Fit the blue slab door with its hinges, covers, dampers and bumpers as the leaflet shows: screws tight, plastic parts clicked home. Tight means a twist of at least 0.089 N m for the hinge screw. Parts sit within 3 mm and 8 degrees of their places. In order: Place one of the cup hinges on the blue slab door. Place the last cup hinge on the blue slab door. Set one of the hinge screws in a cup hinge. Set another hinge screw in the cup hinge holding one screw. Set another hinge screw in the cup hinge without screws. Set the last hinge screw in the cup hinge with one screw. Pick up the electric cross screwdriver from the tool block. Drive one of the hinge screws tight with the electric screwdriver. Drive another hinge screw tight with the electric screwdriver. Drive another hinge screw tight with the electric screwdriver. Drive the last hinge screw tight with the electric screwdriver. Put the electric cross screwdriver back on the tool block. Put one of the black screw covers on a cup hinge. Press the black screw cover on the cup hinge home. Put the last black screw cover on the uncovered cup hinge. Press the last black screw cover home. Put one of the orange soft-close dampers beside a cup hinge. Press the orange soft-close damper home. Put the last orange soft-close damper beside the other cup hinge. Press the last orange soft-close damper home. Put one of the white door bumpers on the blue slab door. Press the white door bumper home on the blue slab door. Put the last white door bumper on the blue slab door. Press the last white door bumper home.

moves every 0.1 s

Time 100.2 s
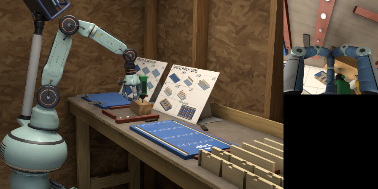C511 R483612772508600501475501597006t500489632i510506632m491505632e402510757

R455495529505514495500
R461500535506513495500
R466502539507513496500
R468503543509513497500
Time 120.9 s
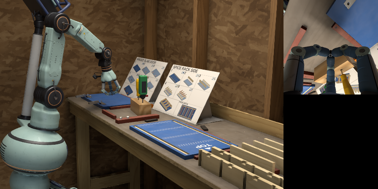C511 R452613819515598513579481558006t500489632i509505631m491505632e391507753

R475514545493508514500
R476521542492507512500
R478530538493507508500
R482534532496505505500
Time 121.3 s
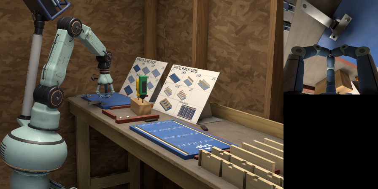C511 R441623836501600500587499550006t500489632i509505631m491505632e403512770

R490522518499503502500
R497507505500501501500
hold
hold
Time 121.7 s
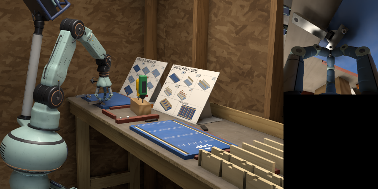C511 R440627839500600500587500549006t500489632i509505631m491505632e406515776

R500506500
R500510500t500502498i499498499
R500510500
R500507499
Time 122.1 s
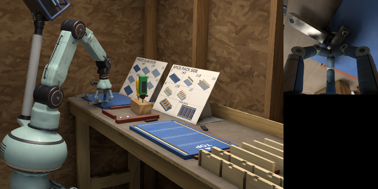C511 R440630839500600500587500549006t500489631i510505631m491505632e407516777

R500506499
R500505500
hold
hold
hold
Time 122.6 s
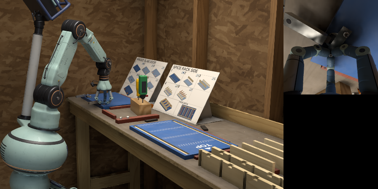C511 R440632839500600500587500549006t500489631i510505632m490506632e407516778

Rt500501500i499500500m501499500
Rt500499500i499500500m501500500
Rt500498500i502501500m498501500
Rt500496500i503502500m497502500
hold
Rt500498500i502501500m498501500
Rt500499501i502501500m498501500
Rt500499501
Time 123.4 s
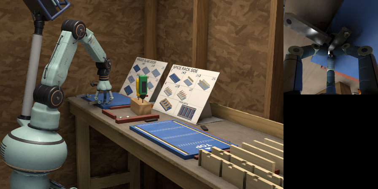C511 R440632839500600500587500549014t500485631i513507632m487508632e407516778

R500495500
R500484500t500499501i501501501
R500477500
R500476500
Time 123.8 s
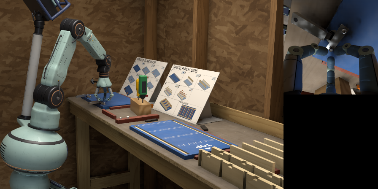C511 R440626839500600500587500549016t500484633i514508632m486508632e405515775

R500481500
R500491500
hold
hold
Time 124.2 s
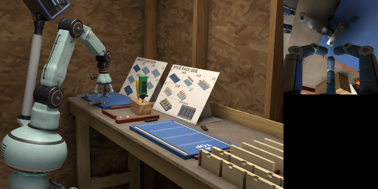C511 R440621839500600500587500549017t500484633i514508633m486508632e404514773

Rt500497502i502502502m497501502
Rt500483511i514508511m485508511
Rt500462517i535520517m465520518
Rt500449512i545526512m455526513
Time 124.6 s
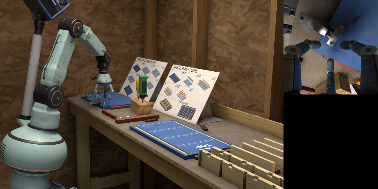C511 R440621839500600500587500549068t500458648i536521648m464521648e404514773

Rt500453503i540523504m460523504
Rt500470497i527516497m473516497
hold
hold
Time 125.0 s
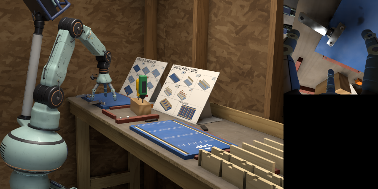C511 R440621839500600500587500549142t500419647i570541647m430541647e404514773

Ri502501499
R503493497501500499500t500512500i490494499m510494499
R508483490502500498500t500515500i490494500
R512476485504501497500t500512500i491494500m509495499
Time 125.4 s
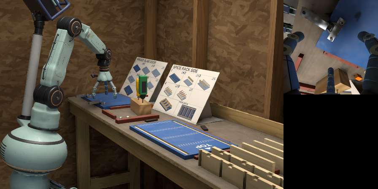C511 R442616836502600502587497549125t500431647i561536647m439535647e403512770

R513475484506502496500t500506499i490494499m509495499
R514475484508502494500t500504500i490494500m510494500
R515476483509502491500t500504500i490494500m510494500
R515477483510502490500t500506500i489494500m511494500
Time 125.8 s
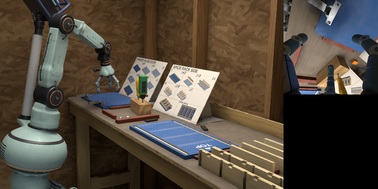C511 R449605830513598515588482544104t500437647i550529647m450529647e395508757

R515478483510503490500t500507500i490494500m511494500
R516478483510503489500t500508500i490494500m511494500
R516479483508502489500t500508500i489494500m510494500
R516479483506502491500t500508500i496498500m504497500
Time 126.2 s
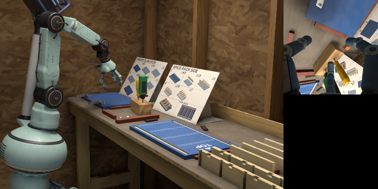C511 R456596822528592528585462537079t500446647i538522647m462522647e385506746

R516479484505503492500t500509500i496498500m504497500
R517479484503503494500t500510500i497498500m503498500
R517478484500503497500t500501500
R518478484497503500500t500503500i492495499m508496499
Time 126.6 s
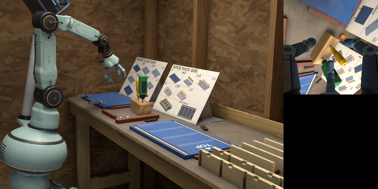C511 R464586815536589529584456532069t500454647i535520647m465520647e378506742

R518479485495503502500i499499500m501499500
R519480485494503505500t500507499i495498499m505498499
R521480485492502507500t500505500i503502501m497502501
R523482486491502510500t500503500i502502500
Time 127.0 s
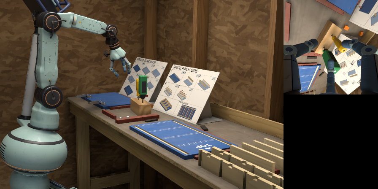C511 R473577808528594519588467533061t500460646i532519647m468519646e382506747

R525485486491503511500
R527489486491503512500m499501500
R529493487492502512500i501500500
R530496487493502511500
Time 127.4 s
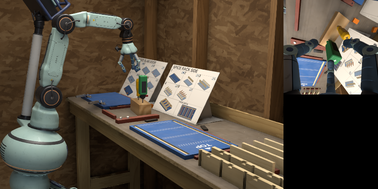C511 R485572802511599506594488533064t500460647i534520646m466520647e398509757

R530499487494502510500
R530500487495502507500
R529500486497502504500
R522500489499501503500
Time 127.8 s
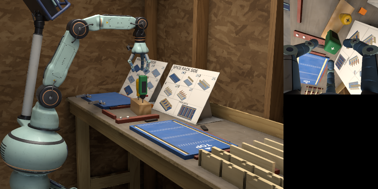C511 R497572796500600500595500531064t500460647i534520646m466520647e414515763

R510501495
R502501499
hold
hold
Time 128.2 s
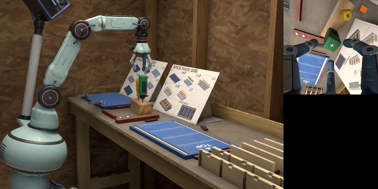C511 R498572795500600500595500531064t500460647i534520646m466520647e417516764

R501518501499501499500
R502536501
R502542500
R501539500
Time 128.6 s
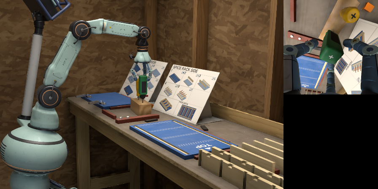C511 R499587795500600499595500530064t500460647i534520646m466520647e418517764

R500537500
R500534500
R500528500
R500521500
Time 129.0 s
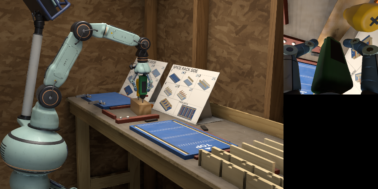C511 R499601795500600499595500530064t500460647i534520646m466520647e419518765

R500511500
hold
hold
Rt500506500i495497500m505496500
Rt500512500i490494500m511493500
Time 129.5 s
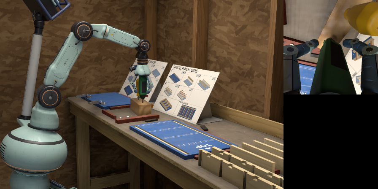C511 R499602795500600499595500530058t500463647i532518647m468519647e420518765

Rt500512500i490494500
Rt500511500i490494500m510494500
Rt500504498i492496497m508496496
Rt500515492i477488488m523487487
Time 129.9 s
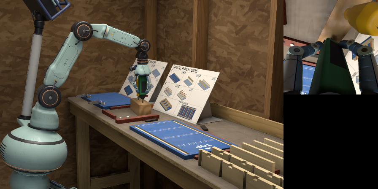C511 R499602795501600499595500530044t500472647i527514647m474514647e420518765

Rt500526486i465481477m535480476
Rt500528485i464481476m537481475
Rt500526486m536482476
hold
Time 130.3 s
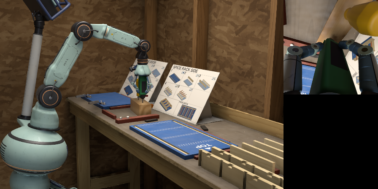C511 R499603795500600499595500530040t500474645i526513646m475513646e420518765

R500497500t500525487i464482477
R500486500
R500475499
R499470499
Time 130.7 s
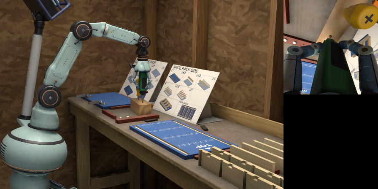C511 R499596795501600500595500530040t500474645i526513646m475513646e419517765

R499470500
R500470500
R497471501
R479478506
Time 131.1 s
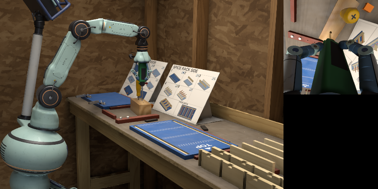C511 R498583796501600500595499530040t500474645i526513646m475513646e417516764

R460486511
R452489517
R453491522
R457493527
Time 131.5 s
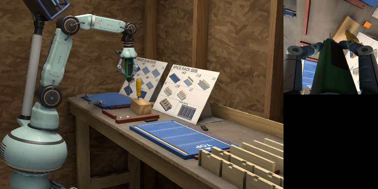C511 R477579804501600499595499530040t500474645i526513646m475513646e403510760

R459493531i464483476m537483476
R461494534501500501500
R462496536
R463500536
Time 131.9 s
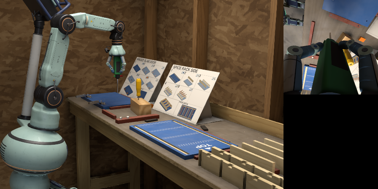C511 R460577819501600499595499530040t500474644i526513646m475514646e397509758

R463504536
R465511535
R466518534
R470526531
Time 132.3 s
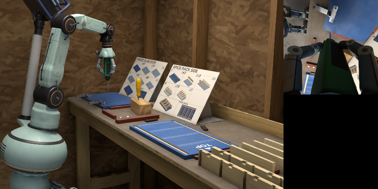C511 R445584834501600499595499530040t500474644i526513646m475514646e397509760

R475530526
R486521515
R496506505
hold
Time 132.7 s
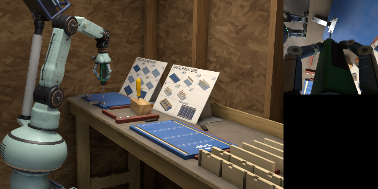C511 R439591839501600499595499530040t500474644i526513646m475514646e398510764

R500499499t500524488i463483476
R500500500
R501503500
R502507500501500499500
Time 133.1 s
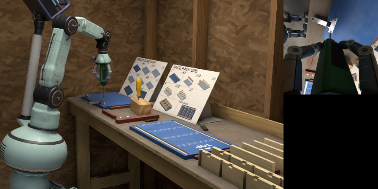C511 R440592839501600500595499530040t500474644i526514646m475514646e399510764

R502508499
R501508499501500499500
R500507500
R500505500
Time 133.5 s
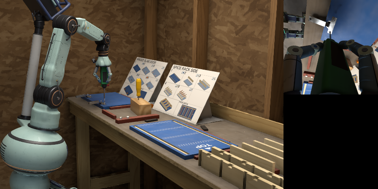C511 R440596839502600501595498530040t500474644i526514646m475514646e399510764

R500505500
R500506500i462484475m537483476
R500505500
R500505500
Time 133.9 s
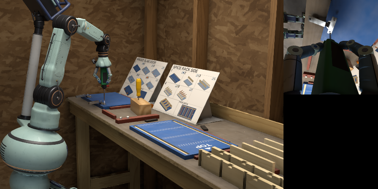C511 R440596839502600501595498530040t500475644i526514645m475514646e399510764

hold
R500506500t500522489m538483476
hold
hold
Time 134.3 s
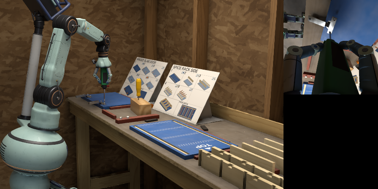C511 R440597839502600501595497530040t500475644i526514645m475514646e399510764

hold
R500505501
hold
R499506500
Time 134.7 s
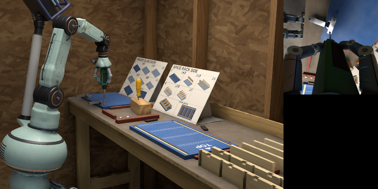C511 R440597839502600501595497530040t500475644i526514645m475514646e399510764

hold
R500506500
hold
hold
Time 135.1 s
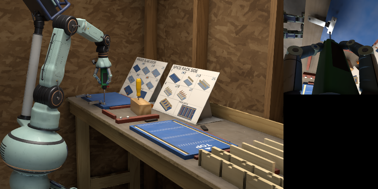C511 R440597839502600501595497530040t500475644i526514645m475514646e399510764

R500506500
Rt500521490m538483475
R499506500
hold
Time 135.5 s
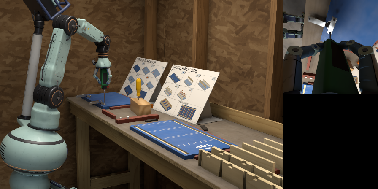C511 R440598839502600501595497530040t500475644i526514645m475514645e399510764

R500506500
hold
R500506500
hold
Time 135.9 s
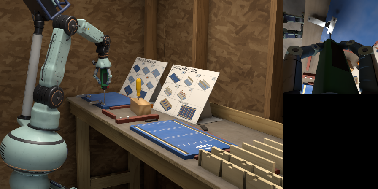C511 R440598839502600501595497530040t500475644i526514645m475514645e399510764

Rt500521491i461483474m539483475
R500506501
hold
R500506500
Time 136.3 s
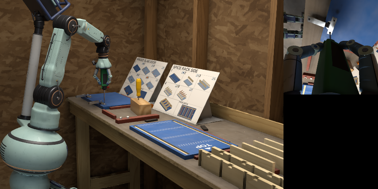C511 R440598839502600501595498530040t500475644i526514645m475514645e399510765

hold
R500506500
hold
hold
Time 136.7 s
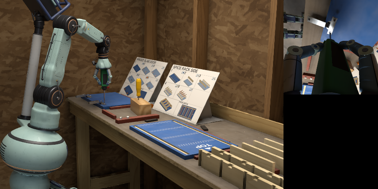C511 R440599839502600501595498530040t500475644i526514645m475514645e399510765

hold
hold
R500505500
R500506501500501500500t500520491i461485475
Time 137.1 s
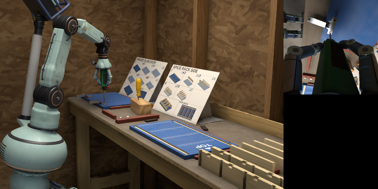C511 R440599839502600501595498530040t500475644i527513645m476515645e399510765

hold
hold
Ri458488475m535479476
hold
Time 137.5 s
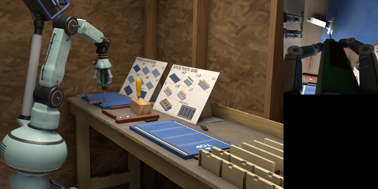C511 R440599839502600501595497531040t500476644i530511645m479519645e399510765

R499505501t500519492i456490475m533476476
hold
Ri455492474m532474475
R500501501
R500498501500501501500i454493474m532473475
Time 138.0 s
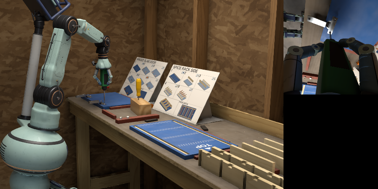C511 R440599839502600501595497532040t500476644i530511645m480519645e399510765

R500497501500496500500
R499497501501490500500
R499497500501487500500i454493473m532474474
R500497500500487500500
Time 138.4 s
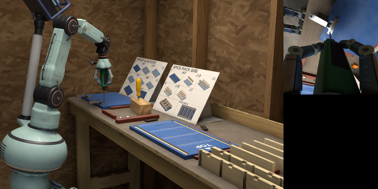C511 R440599839502600501589498546040t500475645i527514645m476515645e399510765

R500497500500486500500t501519491i455490471m535477474
R501497499501486500500
R501497499501486499500t501519491i460487473m540481474
R500495500500487499500m541484474
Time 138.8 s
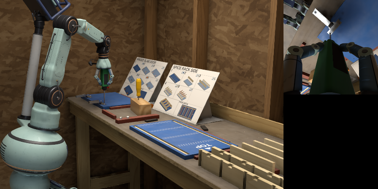C511 R440599839501600502576498564040t500475645i521518645m471510646e399510764

R500490500500491500500i463484474m541486476
R500487501500498500500
R498487503500505499500
R495491507500510500500i463482474m542487476
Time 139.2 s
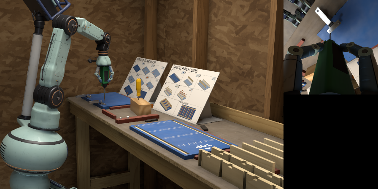C511 R440594840502600502573497568040t500475645i521518645m471510646e398510764

R493494511500514500500
R493496513500516500500
R492497514500517500500t500519492i463482474m542487475
R492497514500517500500
